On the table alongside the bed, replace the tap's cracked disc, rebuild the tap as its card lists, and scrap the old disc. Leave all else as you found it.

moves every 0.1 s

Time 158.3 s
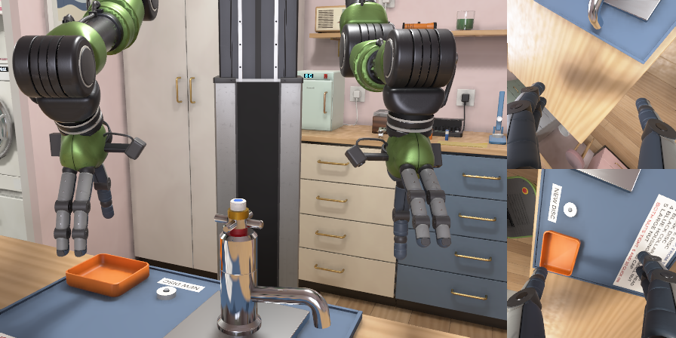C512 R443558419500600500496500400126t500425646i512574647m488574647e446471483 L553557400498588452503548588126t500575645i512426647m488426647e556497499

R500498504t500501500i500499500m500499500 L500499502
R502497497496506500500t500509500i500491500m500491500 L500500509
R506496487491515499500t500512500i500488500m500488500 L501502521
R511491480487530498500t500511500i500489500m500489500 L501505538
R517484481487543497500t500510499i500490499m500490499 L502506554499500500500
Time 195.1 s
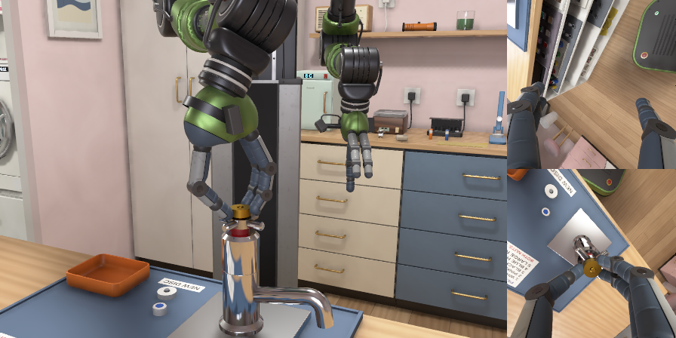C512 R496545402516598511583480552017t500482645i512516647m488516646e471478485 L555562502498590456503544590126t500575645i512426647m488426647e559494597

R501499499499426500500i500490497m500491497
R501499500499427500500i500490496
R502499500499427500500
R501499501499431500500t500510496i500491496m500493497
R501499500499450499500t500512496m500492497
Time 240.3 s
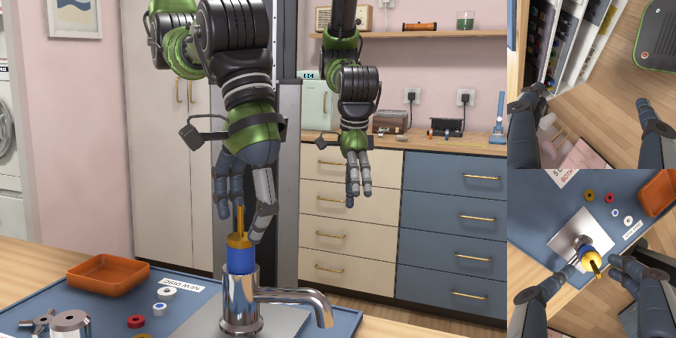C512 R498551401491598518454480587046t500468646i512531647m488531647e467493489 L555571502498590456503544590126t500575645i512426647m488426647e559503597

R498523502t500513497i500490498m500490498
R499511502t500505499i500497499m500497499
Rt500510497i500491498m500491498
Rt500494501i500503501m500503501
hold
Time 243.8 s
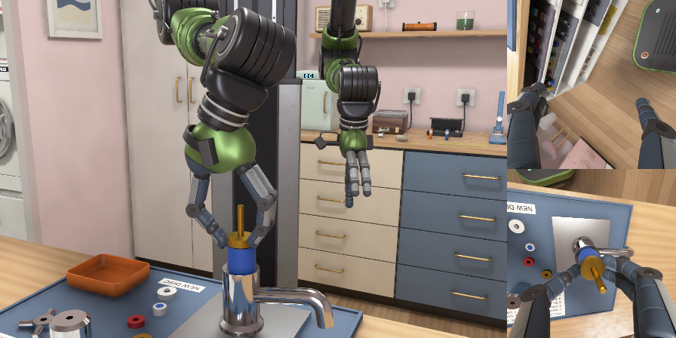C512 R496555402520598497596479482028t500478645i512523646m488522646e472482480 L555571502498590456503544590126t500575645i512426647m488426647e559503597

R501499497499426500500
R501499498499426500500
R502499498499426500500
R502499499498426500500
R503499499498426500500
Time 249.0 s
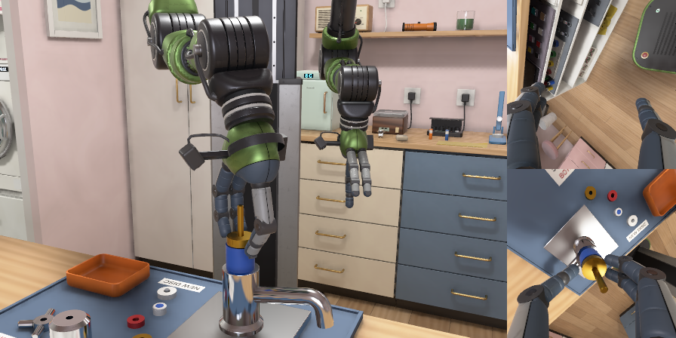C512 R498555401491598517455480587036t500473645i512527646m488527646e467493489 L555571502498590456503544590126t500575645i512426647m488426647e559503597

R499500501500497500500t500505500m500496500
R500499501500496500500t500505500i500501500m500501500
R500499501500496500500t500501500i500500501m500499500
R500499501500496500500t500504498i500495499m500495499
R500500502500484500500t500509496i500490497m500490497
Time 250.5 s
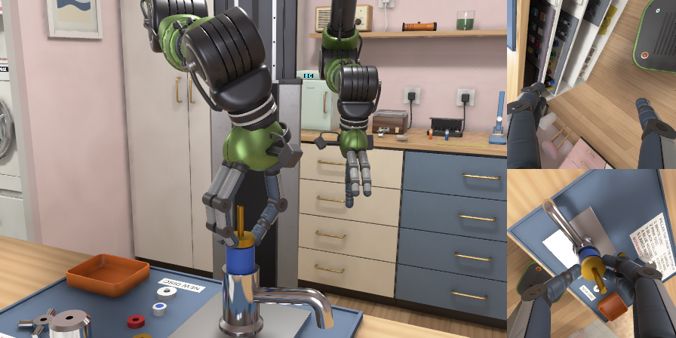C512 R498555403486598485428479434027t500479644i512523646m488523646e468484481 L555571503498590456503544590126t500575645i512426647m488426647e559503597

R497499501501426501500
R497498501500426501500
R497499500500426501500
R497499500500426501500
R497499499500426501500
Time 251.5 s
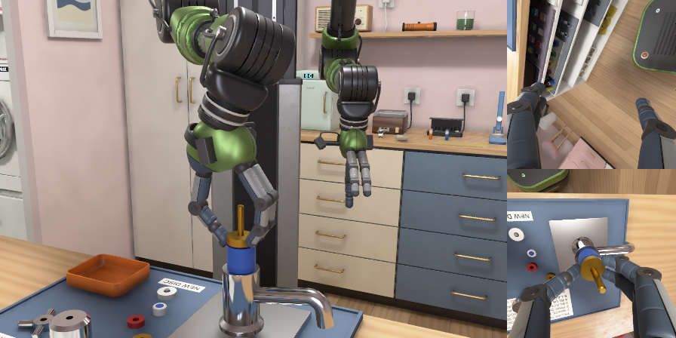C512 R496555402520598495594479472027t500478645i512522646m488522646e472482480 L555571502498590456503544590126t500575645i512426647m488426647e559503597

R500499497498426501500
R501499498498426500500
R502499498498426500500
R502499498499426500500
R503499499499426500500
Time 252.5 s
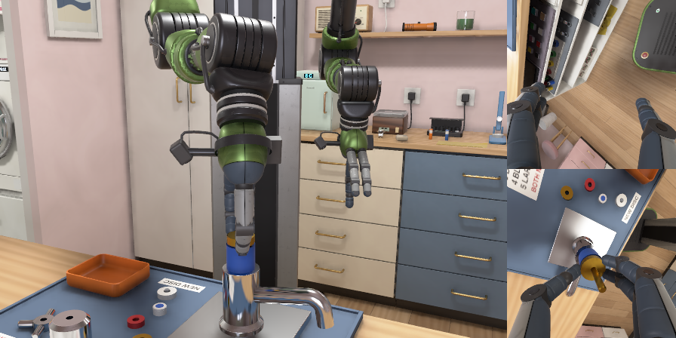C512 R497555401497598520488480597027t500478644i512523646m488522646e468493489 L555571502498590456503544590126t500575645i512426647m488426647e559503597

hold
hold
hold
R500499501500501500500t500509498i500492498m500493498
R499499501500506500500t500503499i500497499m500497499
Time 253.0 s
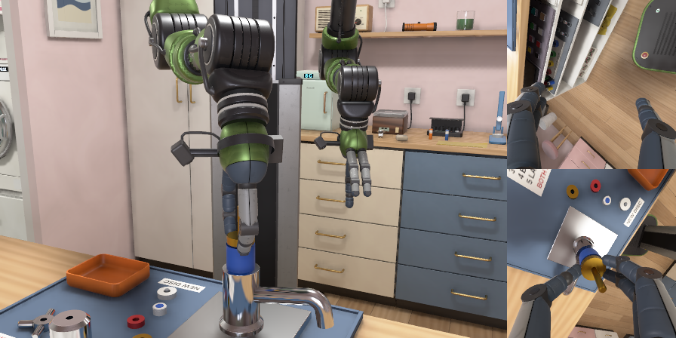C512 R497555401497598519484481597027t500479645i512523646m488523646e468493489 L555571502498590456503544590126t500575645i512426647m488426647e559503597

R498499501501525500500t500499500i500501500m500501500
R498499501501547500500t500498500i500502500m500502500
R497499502500565500500t500497500i500503500m500503500
R497499502500572500500i500503500
R496499502499574500500t500498500
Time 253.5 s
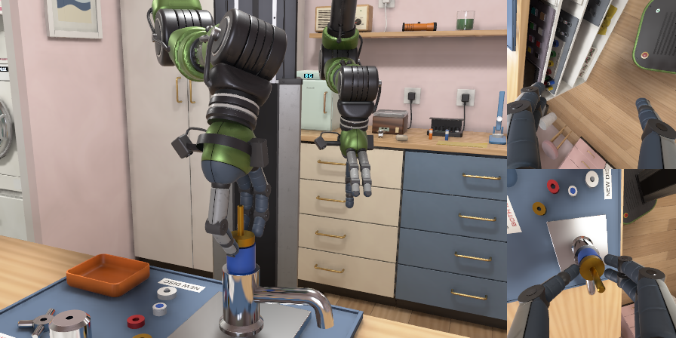C512 R497555401511598517553479582035t500475645i512527646m488526647e469491488 L555571502498590456503544590126t500575645i512426647m488426647e559503597

R497499502499574500500i500500499
R497499503500574501500i500499500
R498499503500574501500
R499499503500574501500t500499500i500500501m500501500
R500499503500574500500
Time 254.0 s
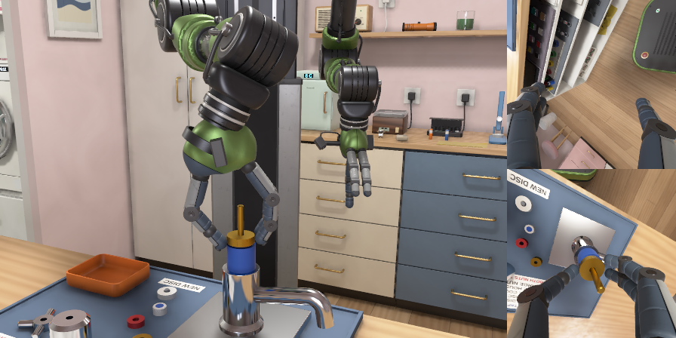C512 R496555402521598501598479504036t500474645i512526646m488527647e472485483 L555571502498590456503544590126t500575645i512426647m488426647e559503597

R500499504500574500500
R500499504501574500500
R500498504501574500500
R500499503501574500500
R501499503501574500500
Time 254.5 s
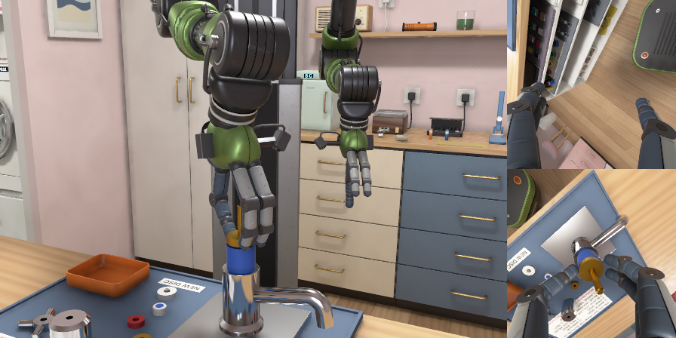C512 R497555402509598481542479412037t500473645i512527647m488527647e472479478 L555571502498590456503544590126t500575645i512426647m488426647e559503597

R501499502501574500500
R502499502500574500500
R501499501500574500500
R501499501500574499500t500499500i500501500
R501499500500574499500
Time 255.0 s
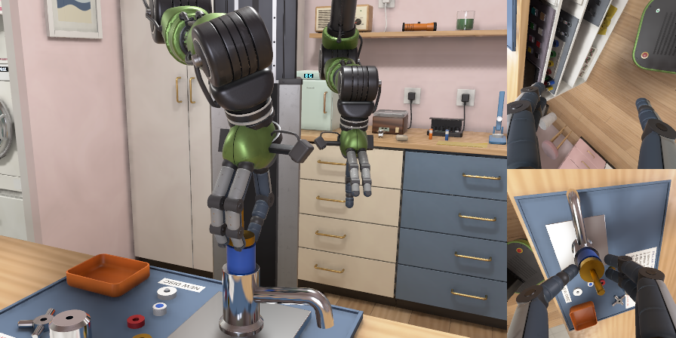C512 R498555402488598483444479420038t500472645i512527647m488527647e469481479 L555571502498590456503544590126t500575645i512426647m488426647e559503597

R501499500500574499500
R501499500500574499500
R500499499500574499500
R500499499500574499500
R499499499500574499500
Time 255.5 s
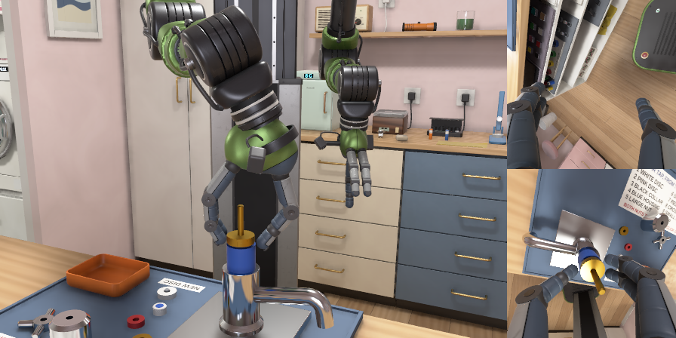C512 R498555401480598502403480510039t500472645i512527647m488527647e467488484 L555571502498590456503544590126t500575645i512426647m488426647e559503597

R499499499500574499500
R499499499499574500500
R499500499499570500500
R500499499499550500500
R500499500499528499500
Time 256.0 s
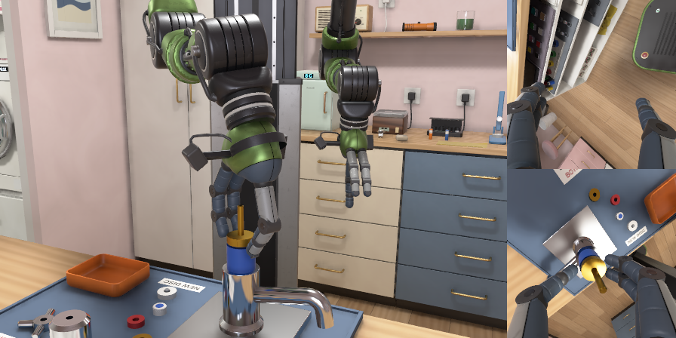C512 R497555401490598517450480585039t500472645i512527647m488527647e467492488 L555571502498590456503544590126t500575645i512426647m488426647e559503597

hold
hold
hold
hold
R499499501500498500500t500504501i500495500m500495500
R500499501500497500500
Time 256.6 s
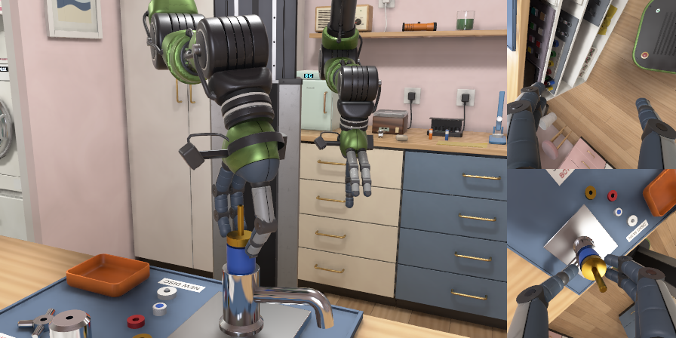C512 R497555401491598517454480587035t500473645i512526647m488525647e467493489 L555571502498590456503544590126t500575645i512426647m488426647e559503597

R499499501500497500500t500504500i500495500m500495500
R500499501500497500500t500505500i500499500m500501500
R500499501500497500500t500506500m500501500
R500500501500492500500
R500500502500474500500t500502499i500495499m500496499
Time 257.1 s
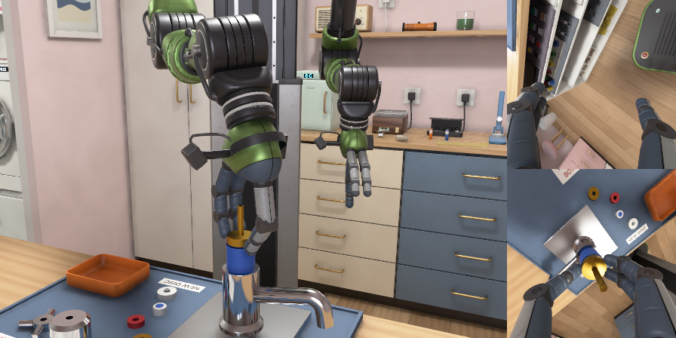C512 R498555401490598517448480583030t500479646i512526647m488525647e467492488 L555571502498590456503544590126t500575645i512426647m488426647e559503597

R500500503500452500500t500507497i500490497m500491498
R500499504500436500500t500512495i500486496m500488497
R501499504500429500500t500509496i500491497m500492498
R500499503500427500500t500510497
R500499503500426499500t500511496i500491497m500492498
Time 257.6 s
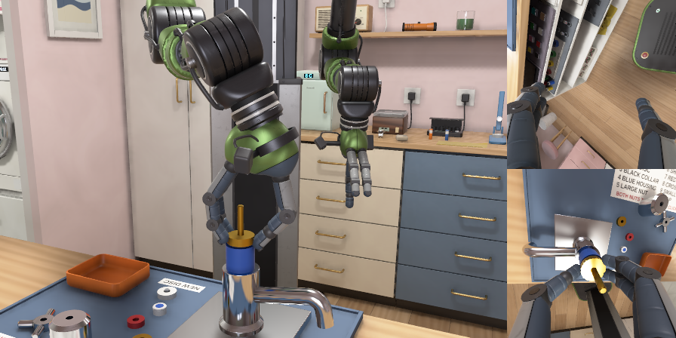C512 R498555402479598502403479510027t500478645i512523646m488523646e466490486 L555571502498590456503544590126t500575645i512426647m488426647e559503597

R499499503500426499500t500513496i500490497m500491497
R499498503500426499500
R498498503500426500500
R497498502500426500500
R497498502500426501500
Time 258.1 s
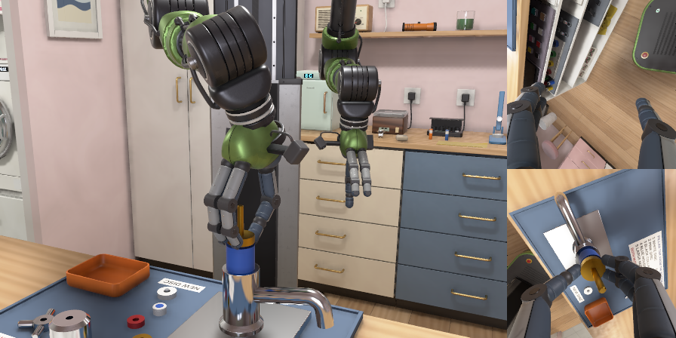C512 R497555403487598484435480427027t500478645i512522646m488522646e468484480 L555571502498590456503544590126t500575645i512426647m488426647e559503597

R497499501500426501500
R497499501500426501500
R497499500500426501500
R497498499500426501500
R497498499500426501500
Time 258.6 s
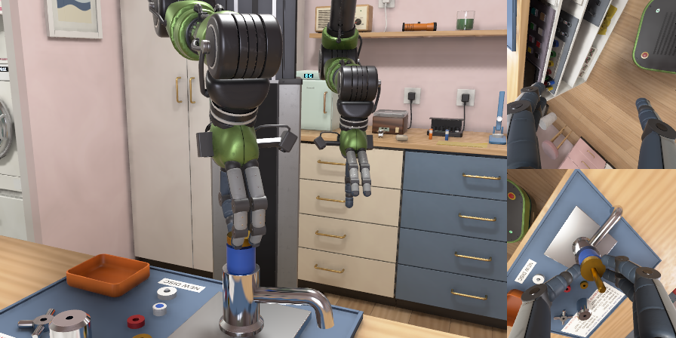C512 R497555403510598482541479411027t500478645i512522646m488522646e471479477 L555571502498590456503544590126t500575645i512426647m488426647e559503597

R497498498499426501500
R498499498499426501500
R499499497499426501500
R499498497498426501500
R500499497498426501500
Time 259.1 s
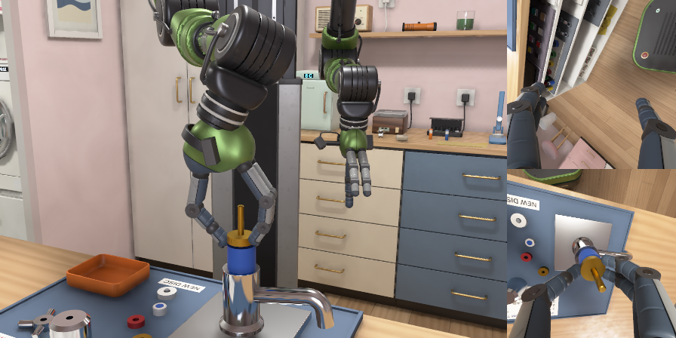C512 R496555402521598498596479482027t500478645i512522646m488522646e472482480 L555571502498590456503544590126t500575645i512426647m488426647e559503597

R501499497498426501500
R501499497498426501500
R502498498498426500500
R503498498498426500500
R503499499499426499500
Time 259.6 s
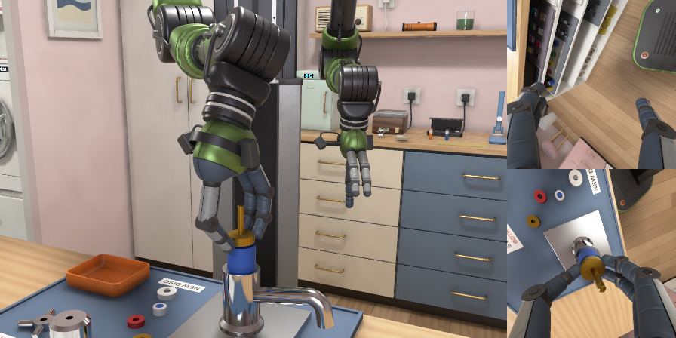C512 R497554401511598518555479581027t500478645i512522646m488522646e470490486 L555571502498590456503544590126t500575645i512426647m488426647e559503597

R503499499499426499500
R503499500498430499500
R502498500498449499500
hold
Rt500512496i500492498m500493498
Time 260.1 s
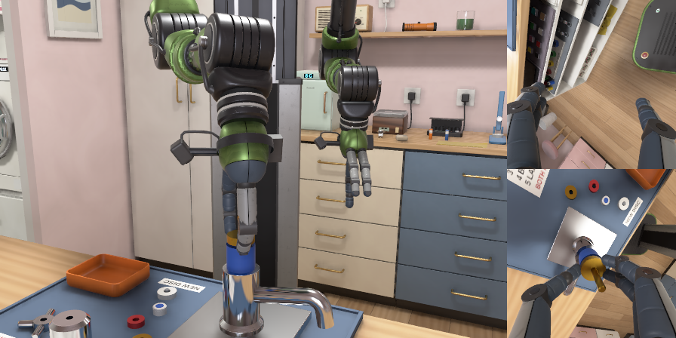C512 R497554401497598520484480597027t500478645i512522646m488522646e468493489 L555571502498590456503544590126t500575645i512426647m488426647e559503597

R500499500t500509497i500493498m500494499
hold
hold
R500499501500501500500t500504499i500496499m500496499
R500499501500506500500t500499500i500499500m500499500
R499499501500525500500t500498500i500501500m500501500
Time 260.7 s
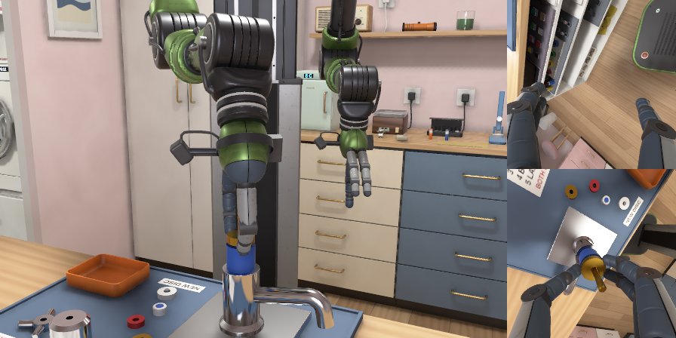C512 R497554401498598520487480597029t500477645i512524647m488524647e468493489 L555571502498590456503544590126t500575645i512426647m488426647e559503597

R498499502500547500500t500497500i500502500m500503500
R497499502500564500500t500497500i500504500m500504500
R497499502500571500500m500503500
R496499502500573501500t500499500m500501500
R497499502500573501500
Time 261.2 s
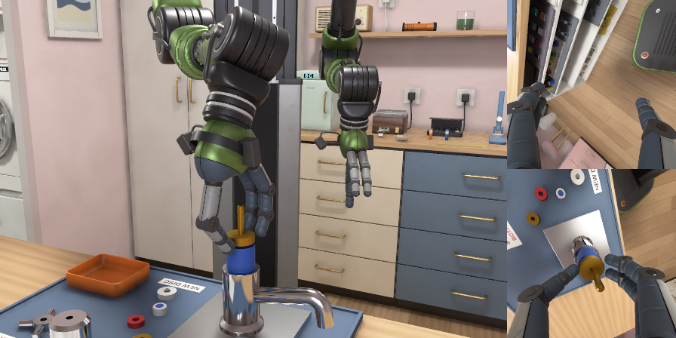C512 R497554402515598515568479570037t500474645i512528647m488527647e470490487 L555571502498590456503544590126t500575645i512426647m488426647e559503597

R497499503500573501500
R498499503500573501500
R499499503500573501500t500499500
R499499503500573501500
R500499503500573500500
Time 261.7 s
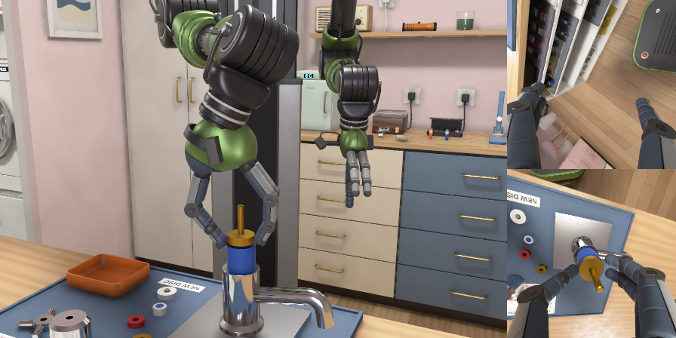C512 R497555402520598495595480476038t500473645i512528647m488527647e472483481 L555571502498590456503544590126t500575645i512426647m488426647e559503597

R500499504500573500500
R500498504500573500500
R500498504501573500500
R501498502501573500500
R501499502501573500500
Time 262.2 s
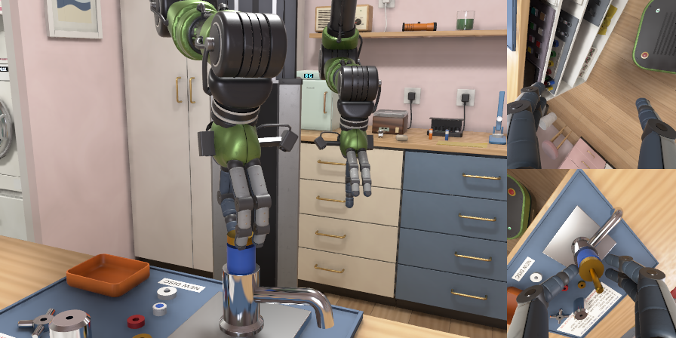C512 R497554402506598480526479406038t500473645i512528647m488527647e471479477 L555571502498590456503544590126t500575645i512426647m488426647e559503597

R502499502501574500500t500499501
R501499501500574500500
R501499501500574499500t500499500
R501499501500573499500
R501499500500573499500
